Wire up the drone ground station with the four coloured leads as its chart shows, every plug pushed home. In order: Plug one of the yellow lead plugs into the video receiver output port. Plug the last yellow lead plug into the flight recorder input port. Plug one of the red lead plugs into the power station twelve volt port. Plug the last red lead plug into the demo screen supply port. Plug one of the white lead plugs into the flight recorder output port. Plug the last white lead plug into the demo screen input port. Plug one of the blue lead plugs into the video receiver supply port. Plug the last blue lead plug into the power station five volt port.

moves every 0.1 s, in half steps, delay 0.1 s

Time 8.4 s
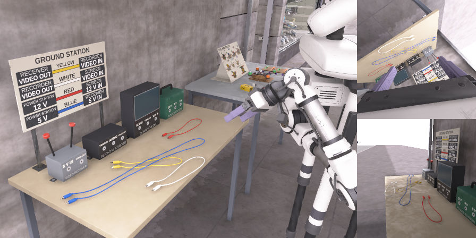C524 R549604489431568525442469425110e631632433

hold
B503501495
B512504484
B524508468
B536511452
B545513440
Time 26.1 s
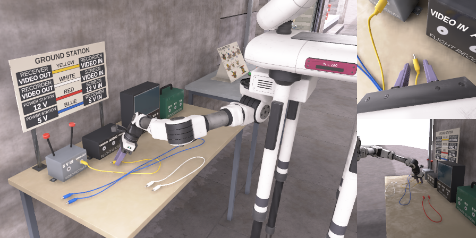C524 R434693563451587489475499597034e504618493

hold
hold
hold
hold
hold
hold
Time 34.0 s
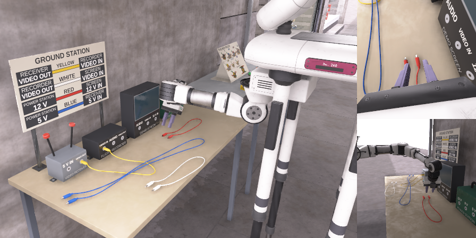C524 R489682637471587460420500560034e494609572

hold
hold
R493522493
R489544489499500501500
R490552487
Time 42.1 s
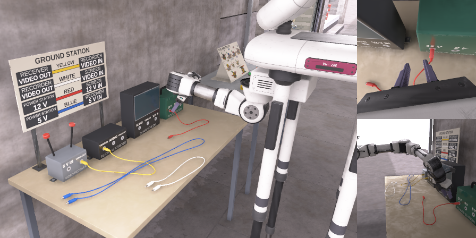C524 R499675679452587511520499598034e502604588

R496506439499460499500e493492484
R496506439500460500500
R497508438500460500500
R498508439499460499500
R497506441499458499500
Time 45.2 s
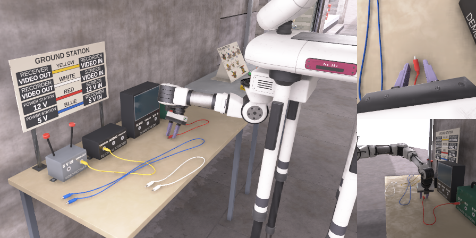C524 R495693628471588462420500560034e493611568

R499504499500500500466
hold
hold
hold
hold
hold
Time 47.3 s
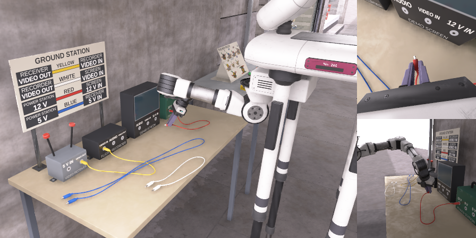C524 R493681640453588493486500599012e493598563

R493498533500540500500
R489500531503542500500e499496487
R486502528503542500500
R483502525500540500500
R482504524500540500500
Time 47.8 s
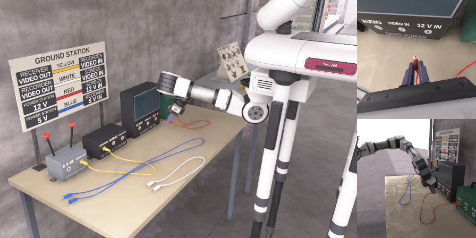C524 R491680648453588510519499598012e493596560

R480506523500538500500
R477508520500532500500e497502486
R477510517500524500500
R480508514
R484504510
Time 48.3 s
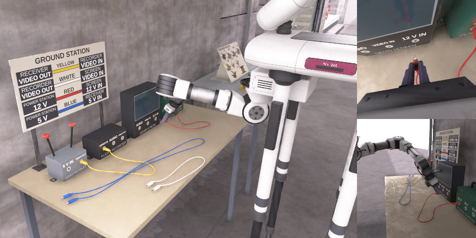C524 R485682654459588525551500586012e492598557

R492502506
R496500504
R499500501
hold
hold
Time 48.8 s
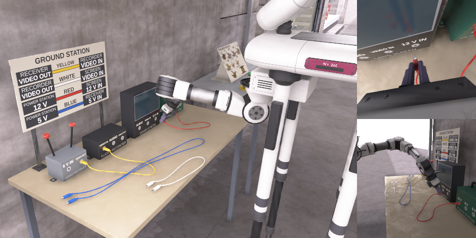C524 R483683656460588525552499585012e492599557

R493500513500502500500
R484500524501502499500
R480502525
R482500518
R484500513e503496511
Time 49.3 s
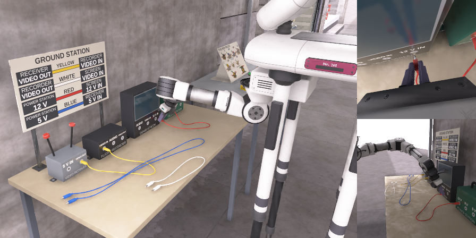C524 R480683660461588526553499585012e492601559

R484500510e503496511
R483500511
R480500511
R479500513
R477500514
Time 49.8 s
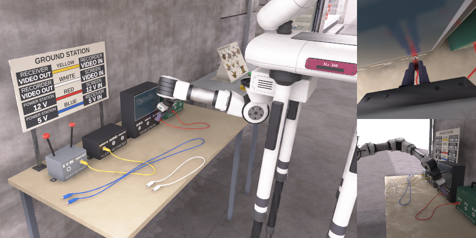C524 R477683661461589525553499585012e492601562

R483500511
hold
hold
R493500504
R500500500
R503500500
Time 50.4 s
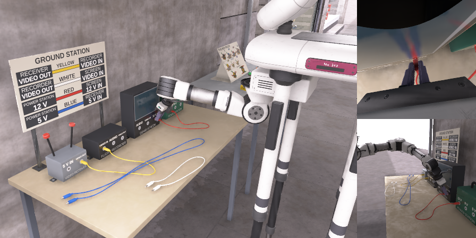C524 R477683662462589525553499585012e492601562

hold
R501498499
hold
R501498499500500500522
hold
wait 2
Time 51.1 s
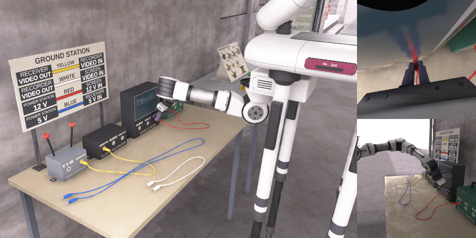C524 R477683662460588526553499585012e492601561

hold
R500500500
R503496497
R513472484500496500500
R523448463500490500500e503456472
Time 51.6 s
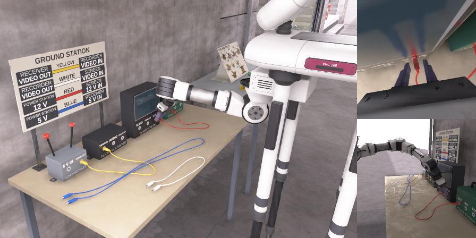C524 R477682661460588526553499585034e492601561

R517456426500478500500e501454450
R504482397500468500500e500464435
R497502381499464499500e498476425
R495506377499464499500e501480422
R495506377499464499500e505482421
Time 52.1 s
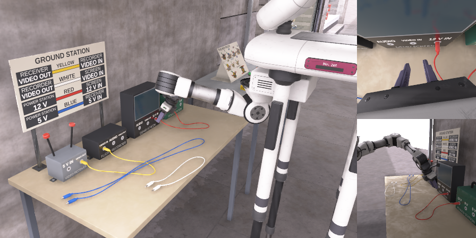C524 R480675639455588516532499595034e492592547

R495506377499464499500e510484422
R495506377499464499500e513484422
R497506378500464500500e511506412
R497506378500464500500e513526405
R497508378499464499500e520520409
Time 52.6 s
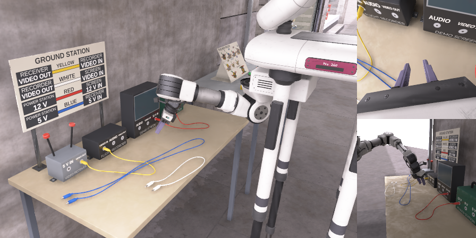C524 R479676607453588502500498600034e495589526

R495506377499464499500e530498416
R498506377499464499500e537486421
R500506378499464501500
R500506378499464501500
R497504378499464499500e551492421
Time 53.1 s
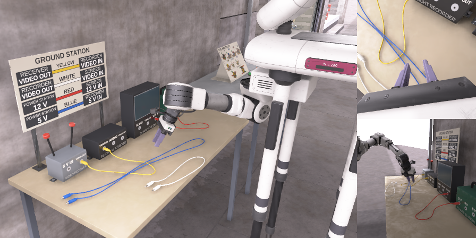C524 R478678576455588486468498595034e503590503

R498504380499464499500e555488425
R501506380499464499500e559506421
R501506380500464500500e566528414
R498506380500464500500e569520422
R498506383500466500500e569502439
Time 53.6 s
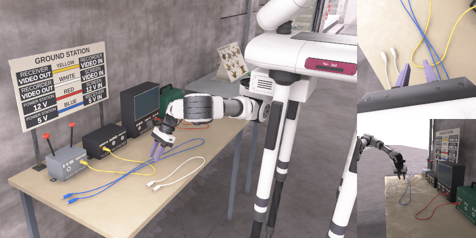C524 R478679544462588473440499580034e518591481

R498512397499470499500
R498518419499474499500
R498516453499484501500
R497512480499494501500
hold
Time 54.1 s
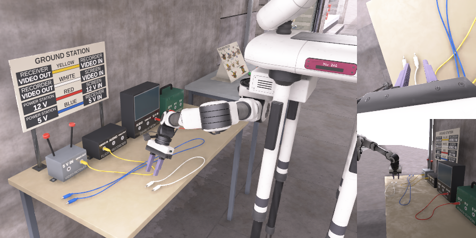C524 R477682524469588465424499565034e531593470

hold
hold
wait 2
R496520493
R491540486500502500500
R490550484e494526497
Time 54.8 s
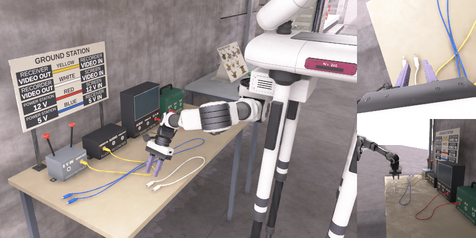C524 R477684523469588465424499565034e530594470

R494544489e492522503
R497532494
R499520499
hold
hold
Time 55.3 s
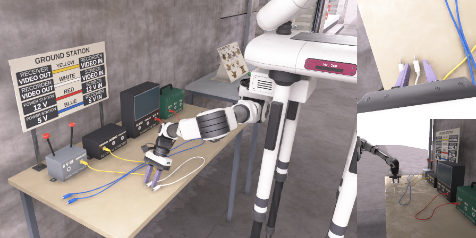C524 R475693521469588465425499566034e529600469

R500506500501500499466
hold
hold
hold
hold
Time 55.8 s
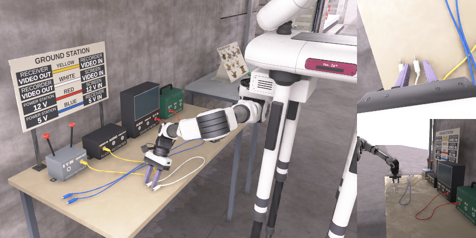C524 R475693521469588465425499566034e529600469

hold
hold
hold
R499500499500502500500
R499476501500508500500
R496448507500516500500
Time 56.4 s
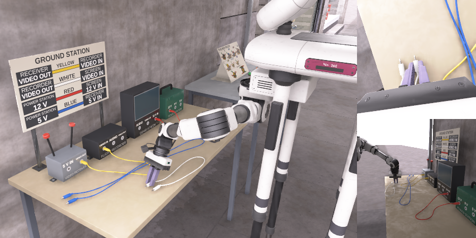C524 R475693521469588466425499567012e529600469

R490436527500526500500e511450506
R483446545500534500500
R476466564500538500500
R475482571500540500500
R475488576500540500500e466496526
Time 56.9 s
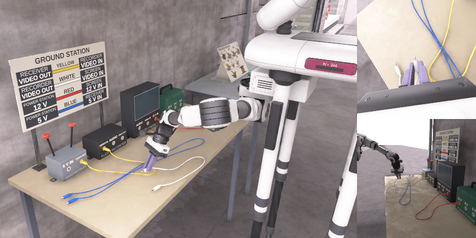C524 R471681531460588475446499584012e530591471

R475490576500538500500e463494531
R473492578501538501500e465496530
R473494578501538501500
R476494578500540500500
R476496578500540500500
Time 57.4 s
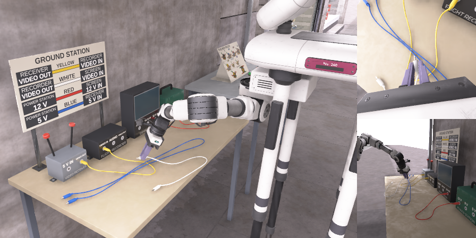C524 R465679549454588489475499597012e521590478

R475498576500538500500e468502533
R476500578501538501500e468504535
R478500576501538501500
R478502576500538500500
R476504578500540500500
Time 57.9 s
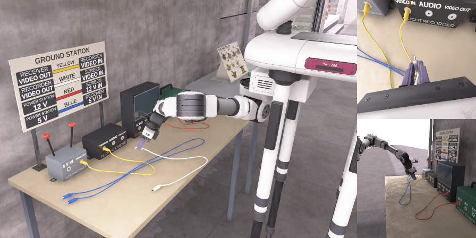C524 R459678570453588505510499600012e512592487

R475506576500540500500e470508535
R469508571501538501500e472510537
R462510564501536501500e473514535
R459512552500530500500e475520534
R460512540500524500500e479518530
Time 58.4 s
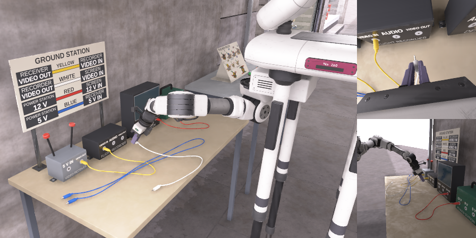C524 R450681590458588522546499589012e504595497

R470510524
R480506511
R490504507
R494502503
hold
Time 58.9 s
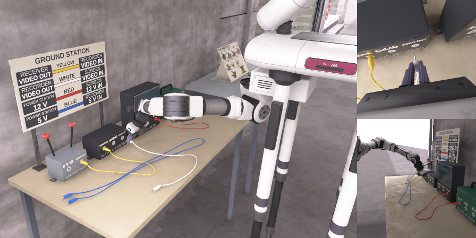C524 R445683595460588525553499585012e501598502

hold
hold
R493500510
R487500521501502499500
R484500524
R484500516
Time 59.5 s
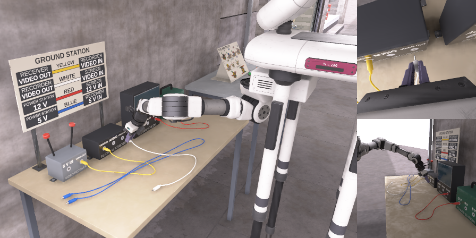C524 R443683598461588526553499585012e500599504

R484500510
R484500510
R482500513e492498520
R479500513
R477498514
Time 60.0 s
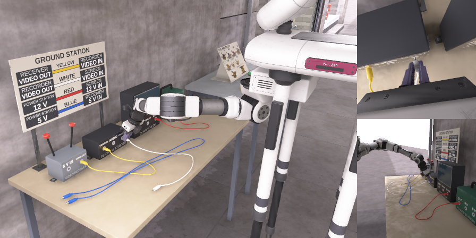C524 R439683601462589526553498585012e498600507

R477498514
R479500513
hold
hold
R493498504
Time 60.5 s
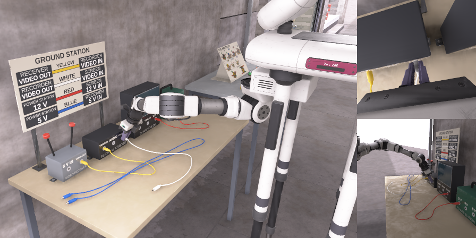C524 R438683602463589525553498585012e497601510

R501498499
R503498500
R503498500
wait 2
R503498500500500500522
hold
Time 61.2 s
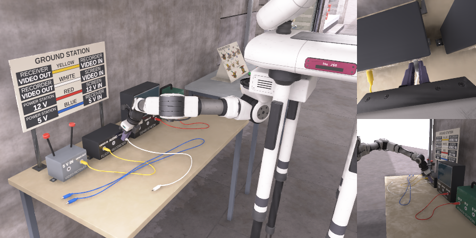C524 R438683602461588526553499585012e497601509

hold
hold
hold
hold
hold
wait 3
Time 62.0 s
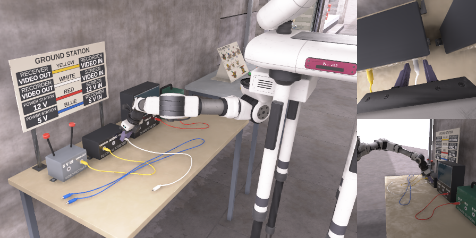C524 R438683602461588526553499585034e497601509

R507486493500498500500
R521460482500492500500e514466483
R532450462500482500500e524452470
R539466441500470500500e530458459
R539490426500464500500e531472455
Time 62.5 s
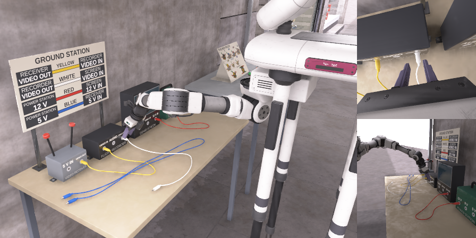C524 R443675596459588522545499589034e500595505

R539502421500460500500e531480455
R539506418500460500500e532484456
R542506418500460500500e532486459
R542506418499462499500e532488459
R541506419500462497500e532488462
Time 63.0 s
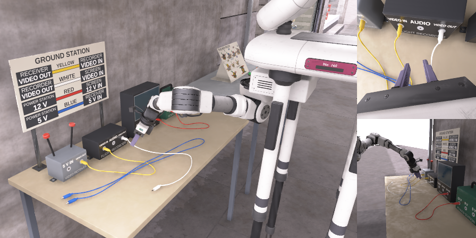C524 R453676575453588507511498599034e508589493

R541506419499460499500e534506452
R542506418499460499500e535528448
R542506418500460500500
R542506418500460500500
R544506419499460499500
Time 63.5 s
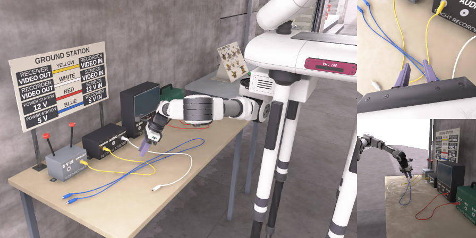C524 R464677553454588490476498597034e518592481

R544506419499460499500e541490467
R545506418499462499500e544490470
R545506418500462500500e548494469
R545506418500460500500e551498466
R545506418500460500500e552498467
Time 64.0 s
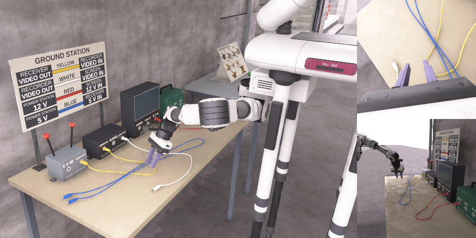C524 R476678532461588475443499582034e530591471

R541510425499464499500e544500476
R531516438499468499500e534504477
R520518458499478499500e518508487
R507514479500488500500
R501508493
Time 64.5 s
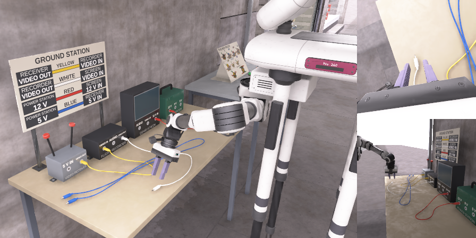C524 R484681517469588465424499565034e540591465

hold
hold
R497524497500502500500
R496544493499504499500
R496552490
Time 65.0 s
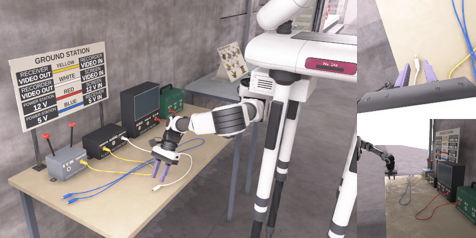C524 R483685516470589465423499564034e540593464

R497544494500502500500e490524501
R499532496
R499520499
hold
hold
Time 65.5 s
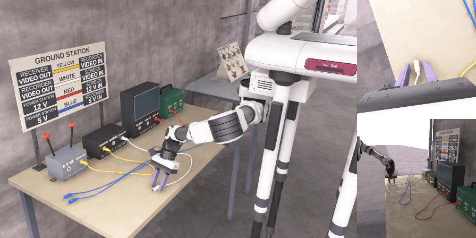C524 R483693514469588465424499565033e538599464

R500506500501500499467
hold
hold
hold
hold
hold
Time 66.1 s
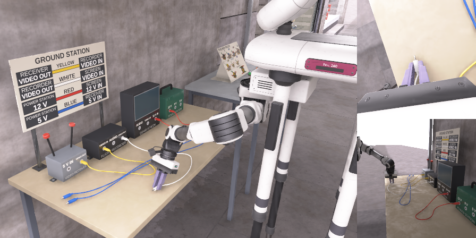C524 R483693515469589465424499565011e538599464

R500502500500502500500
R499472504500508500500
R499440516500514500500
R497432548500524500500e494450517
R497448582500532500500e468464527
R496468606500534500500e441486540
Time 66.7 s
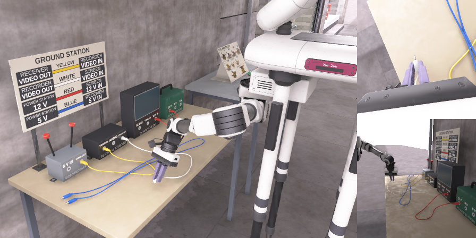C524 R483684519466589468431499572011e540593465

R497482613500534500500e431500544
R497488616500536500500e427504551
R497488616500536500500e428504555
R497488616501536499500e431504561
R497490616501536499500e434506564
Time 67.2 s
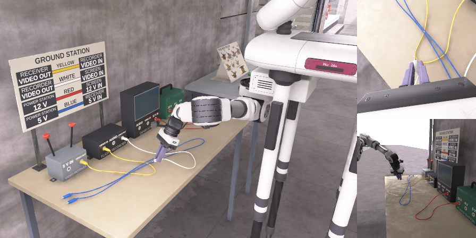C524 R482679547458588480457500590011e522591477

R497492616500536500500e435508568
R500496616500536500500e438512574
R500498616501536501500e444512576
R500498616501536501500e449508576
R499500615500536500500e455508579
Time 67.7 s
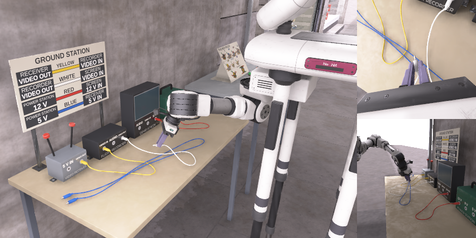C524 R482677578454589495488500599011e505593496

R500502616501536499500e461510582
R500506616501536499500
R500506616501536501500
R502508615501536501500e473516581
R499508615501536501500e478516579
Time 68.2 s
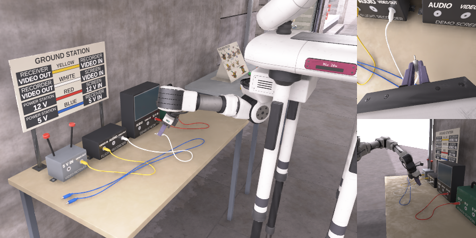C524 R482678605455589508517500598011e495597517

R492510613500534500500e482518578
R482512606501534499500e487520572
R468516584503528500500e492520548
R458516557501520501500
R465512530501512501500
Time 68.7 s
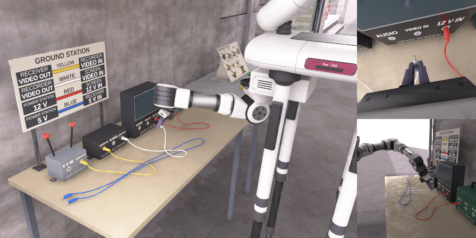C524 R479681635460589523549499587011e490601536

R477508514500504500500
R487504504
hold
R497500500
hold
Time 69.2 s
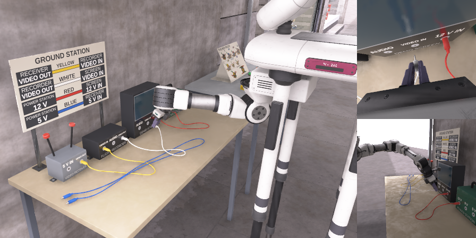C524 R473683640461589525553499585011e490604539

hold
R493500510
R486498520
R484498521
R484500516503500500500
R486500511e500498508
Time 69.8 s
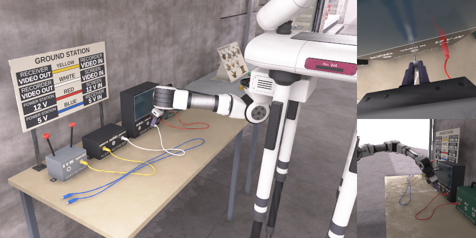C524 R471683643461589525553499585011e490605542

R484500510
R482500513
R479500513
R476500513
R476500513
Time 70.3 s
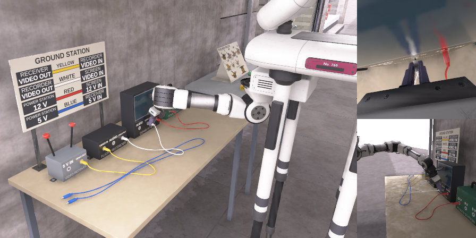C524 R467683646461589526553498585011e490605544

R479500513
R483498509501500504500
hold
hold
R493500504
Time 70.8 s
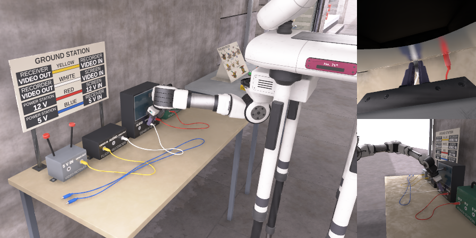C524 R466683647463590524553499585011e490606545

R500500500
R501500499
hold
R501500499
hold
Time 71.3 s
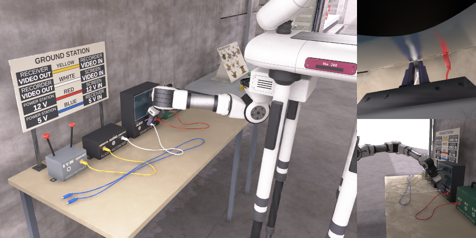C524 R466683647461588526553499585011e490606544

hold
hold
R501500499500500500523
hold
hold
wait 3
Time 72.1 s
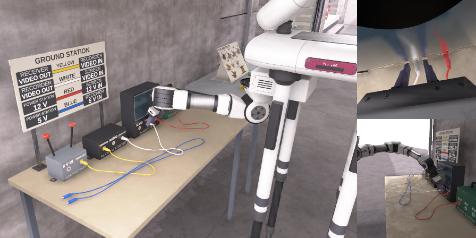C524 R466683646461588526553499585034e490606544

R506482492500498500500
R514454475500494500500e504464476
R504448448500486500500e507456456
R479468417500478500500e508468435
R456494397500474500500e510486422
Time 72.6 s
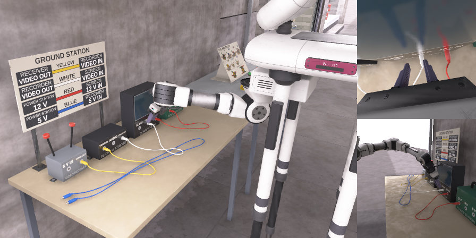C524 R467675639459588523547499588034e490600539

R447504391501472501500e513490422
R447506391500472503500e515492425
R447504391499472501500e517494429
R449504390499472501500e520496432
R449506390499472501500e521496436
